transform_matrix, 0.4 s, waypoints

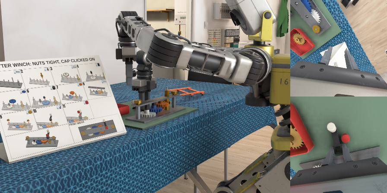R 502 -15 30, 0 0 -100, -27 -96 0, 23. L 441 256 179, 0 0 -100, -48 88 0, 41. Base. Camera -129 1415 367, 40 -90 -19, -92 -40 0
right matrix: 0.963 -0.269 -0.004 0.502 -0.269 -0.963 0.002 -0.015 -0.005 -0.001 -1.000 0.030; gripper: 0.023
left matrix: -0.879 -0.477 -0.002 0.441 -0.477 0.879 -0.002 0.256 0.003 -0.001 -1.000 0.179; gripper: 0.041
base: 0.000 0.000 0.000

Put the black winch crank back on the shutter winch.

right matrix: 0.959 -0.251 0.130 0.483 -0.249 -0.968 -0.034 -0.022 0.135 0.000 -0.991 0.107; gripper: 0.000
